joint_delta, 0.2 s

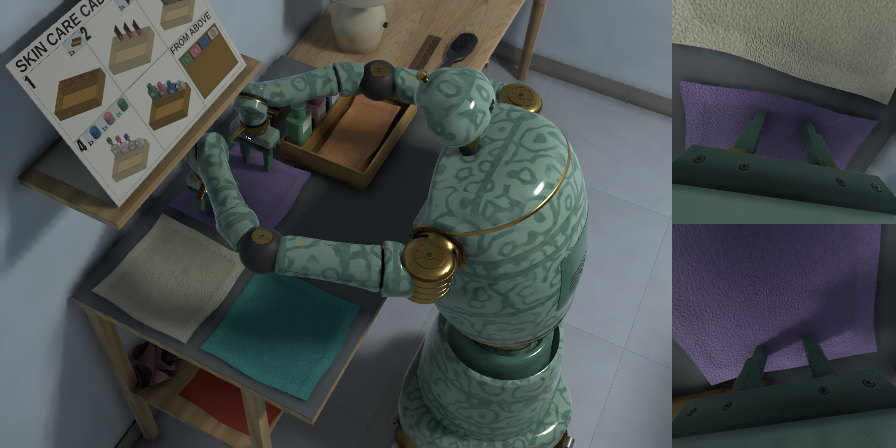R joints 115 -8 -103 37 -109 103 -78, 680 10 16, 1 0 -100, 100 -1 1, 50. L joints 113 27 -93 67 127 -108 -15, 676 191 16, 0 0 -100, 100 0 0, 50. Torso joints 124. Base. Camera -99 1081 1481, 28 -54 -79, -88 -47 1

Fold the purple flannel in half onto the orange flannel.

R499499499497500499499501 L498501500502500501499500 B500500500
